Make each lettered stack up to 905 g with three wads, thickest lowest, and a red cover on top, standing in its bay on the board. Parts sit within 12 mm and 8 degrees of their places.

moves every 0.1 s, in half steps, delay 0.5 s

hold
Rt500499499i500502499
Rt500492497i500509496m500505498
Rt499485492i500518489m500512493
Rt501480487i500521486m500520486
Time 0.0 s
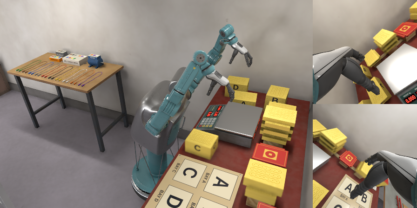C533 R567672528500600500587500451096t515488623i521606624m504606625e505681527 L621679634500600500413500549096t515512623i521394624m504394625e590689687

Rt501483486i500515488m500515488
Rt499490491i500510491m500510492
Rt499496495i500505495m500507495
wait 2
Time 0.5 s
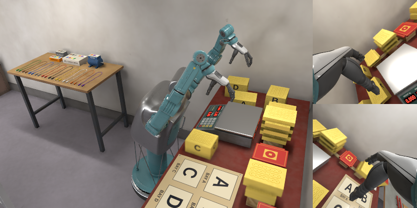C533 R567672528500600500587500451096t515481620i521613621m504611623e505681527 L621679634500600500413500549096t515512623i521394624m504394625e590689687

Rm500501499
R500502500 L500502500
Re498498494 Le501498504
hold
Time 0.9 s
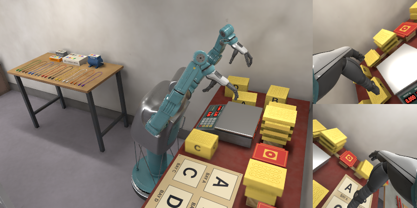C533 R567672528500600500587500451096t515464607i521630608m504629610e505681527 L621679634500600500413500549096t515512623i521394624m504394625e590689687

R500500500e494494489 L500500500e501494508
Re492492488 Le502492512
Re491490486 Le500490513
Re491492486 Le500492513
Re491490486 L502502499e501490515
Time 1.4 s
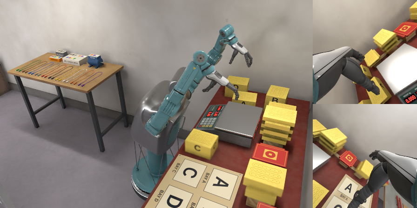C533 R567672528500600500587500451096t515464606i521630607m504631608e505681526 L621679634500600500413500549096t515512623i521394624m504394625e590689688

R502502499e488488485 Le501488515
Re486486486 Le500488517
Re486486484 L502502499e500486517
Re486484486 Le498484520
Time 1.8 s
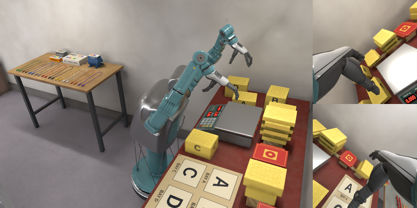C533 R567672528500600500587500451096t515464606i521630607m504631608e503679523 L620679634500600500413500549096t515512623i521394624m504394625e590687691

Re484484484 Le498482520
Re485482486 Le497482520
Re485482486 Le497480520
Re483480487 Le497480520
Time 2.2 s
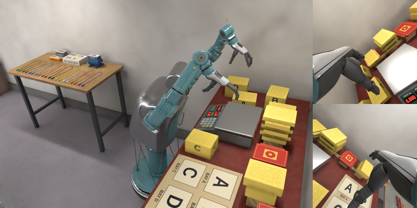C533 R567672528500600500587500451096t515464606i521630607m504631608e501677521 L621679634500600500413500549096t515512623i521394624m504394625e590685693

Re483478487 Le495478521
Re483478487 Le495478521
Re481478490 Le494476519
Re484478491 Le493478517
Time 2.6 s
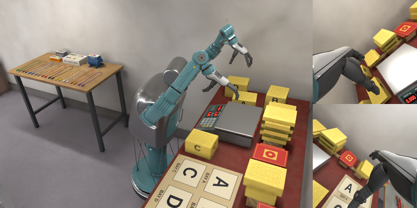C533 R567672528500600500587500451096t515464606i521630607m504631608e498674518 L621680634500600500413500549096t515512623i521394624m504394625e590681697

Re484480491 Le493478517
Re485478493 Le493478517
Re485478493 Le495478515
Re485478493 Le495476515
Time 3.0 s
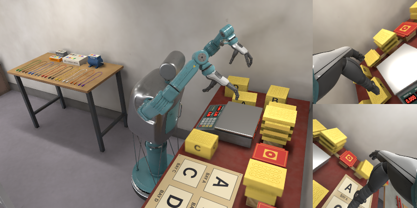C533 R567672528500600500587500451096t515464606i521630607m504631608e493668515 L621680634500600500413500549096t515512623i521394624m504394625e588675703

Re485476493 Le493474515
Re485476495 Le493474515
Re485476495 Le492474513
Re487476494 Le492476513
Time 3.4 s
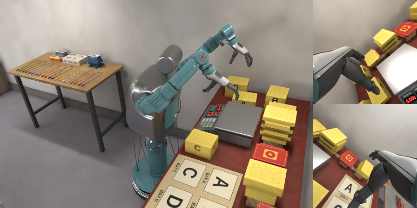C533 R567672528500600500587500451096t515464606i521630607m504631608e491664514 L621680634500600500413500549096t515512623i521394624m504394625e587671705

Re488476496 Le494474513
Re488476496 L498500501e494474513
Re486474496 Le494472513
R498500501e486472496 Le491470512
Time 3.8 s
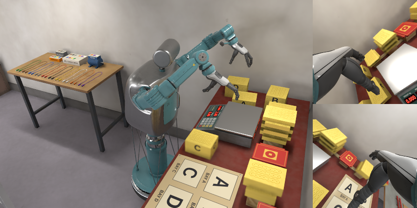C533 R567672528500600500587500451096t515464606i521630607m504631608e487658512 L621680634500600500413500549096t515512623i521394624m504394625e585665709

Re489474498 L500500500e493472511
Re490476497 Le494474508
Re490476497 Le494474508
Re491474499 Le494474508
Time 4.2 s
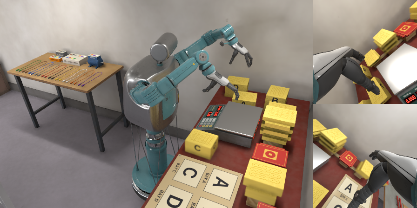C533 R567672527500600500587500451096t515464606i521630607m504631608e484652511 L621680634500600500413500549096t515512623i521394624m504394625e584659712

Re493476498 Le494474508
R500498500e493476498 Le494472508
Re493474498 Le496472506
Re493476498 L500498500e496474506
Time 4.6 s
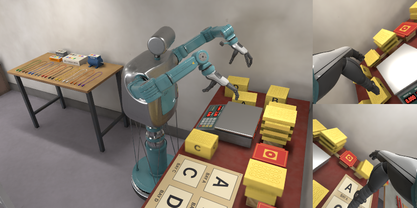C533 R567672528500600500587500451096t515464606i521630607m504631608e482647511 L621680634500600500413500549096t515512623i521394624m504394625e583653714

Re494480500 Le498478505
Re496484499 Le497482503
Re497486499 Le497484503
R500498500e497486499 Le499486503
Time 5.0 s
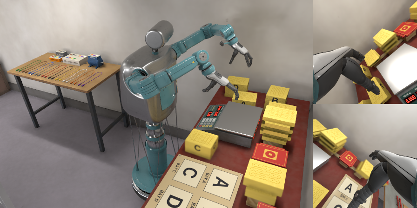C533 R567672528500600500587500451096t515464606i521630607m504631608e481643510 L621680634500600500413500549096t515512623i521394624m504394625e582649715

Re497490499
L500498500
Re498492501 Le498490501
hold
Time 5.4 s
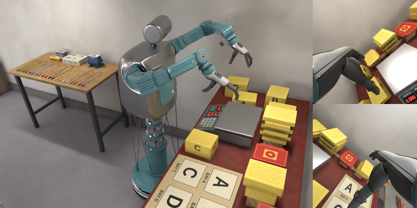C533 R567672528500600500587500451096t515464606i521630607m504631608e479638510 L621680634500600500413500549096t515512623i521394624m504394625e581643716

hold
Re500496500 Le500498500
hold
R500498500
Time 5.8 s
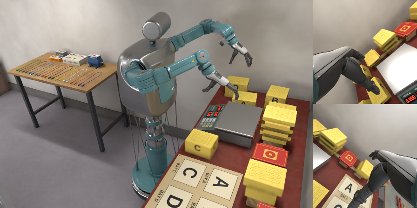C533 R567672528500600500587500451096t515464606i521630607m504631608e479636510 L621680634500600500413500549096t515512623i521394624m504394625e581641716

hold
hold
R502502499 L489520504503502508500
R501506497500502500500 L477544508505502515500
